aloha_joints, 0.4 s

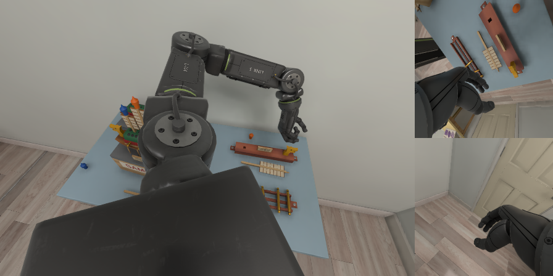R joints 15 104 -63 124 4 -22 118, 362 -418 125, 9 24 -97, 94 -35 0, 22, tips 13 22 104, 20 57 106, 5 57 105, -8 33 56, -18 33 50. L joints 82 80 -97 101 -66 59 -1, 487 339 201, 70 -47 -54, 67 19 71, 28, tips 13 -19 105, 20 -59 106, 5 -60 105, -8 -34 56, -18 -33 50. Torso joints 798. Base. Head 73 52. Camera 74 72 661, 17 59 -79, 96 -29 0
[1.433, 1.394, -1.685, 1.765, -1.160, 1.023, -0.010, 0.34, 0.013, -0.019, 0.105, 0.020, -0.059, 0.106, 0.005, -0.060, 0.105, -0.008, -0.034, 0.056, -0.018, -0.033, 0.050, 0.265, 1.822, -1.104, 2.164, 0.072, -0.388, 2.054, 0.27, 0.013, 0.022, 0.104, 0.020, 0.057, 0.106, 0.005, 0.057, 0.105, -0.008, 0.033, 0.056, -0.018, 0.033, 0.050, 0.798, 0.000, 0.000, 0.000, 1.281, 0.909]

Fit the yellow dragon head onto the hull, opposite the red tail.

[1.456, 1.356, -1.788, 1.627, -0.977, 1.024, 0.125, 0.34, 0.013, -0.019, 0.105, 0.020, -0.059, 0.106, 0.005, -0.060, 0.105, -0.008, -0.034, 0.055, -0.018, -0.033, 0.050, 0.265, 1.822, -1.104, 2.164, 0.073, -0.388, 2.054, 0.27, 0.013, 0.022, 0.104, 0.020, 0.057, 0.106, 0.005, 0.056, 0.105, -0.008, 0.033, 0.056, -0.018, 0.033, 0.050, 0.798, 0.000, 0.000, 0.000, 1.280, 0.909]
